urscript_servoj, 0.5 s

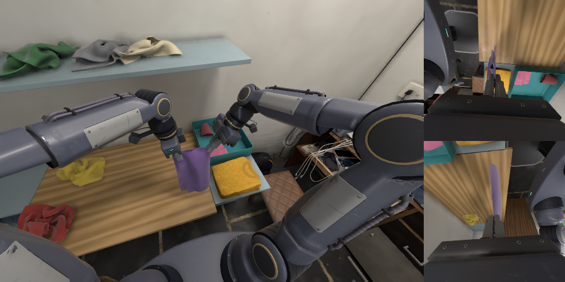R joints -8 8 -3 104 18 68 -93, 397 -114 1144, 0 59 -81, -100 -1 -1, 2. L joints -28 24 11 92 -15 73 134, 397 0 1136, 0 -14 -99, 100 0 0, 2. Torso joints 559. Base. Camera 46 -18 1572, 66 -19 -73, -28 -96 0
servoj([-0.1380, 0.1469, -0.0561, 1.8093, 0.3138, 1.1809, -1.6185]) # right
rq_move(250) # right
servoj([-0.4890, 0.4272, 0.1956, 1.6008, -0.2593, 1.2663, 2.3443]) # left
rq_move(250) # left
set_torso([0.559])
set_base([0.000, 0.000, 0.0000])

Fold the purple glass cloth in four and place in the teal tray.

servoj([-0.1374, 0.1460, -0.0569, 1.8088, 0.3133, 1.1824, -1.6184]) # right
rq_move(255) # right
servoj([-0.4896, 0.4268, 0.1955, 1.6007, -0.2602, 1.2689, 2.3443]) # left
rq_move(255) # left
set_base([0.064, -0.105, 0.0023])
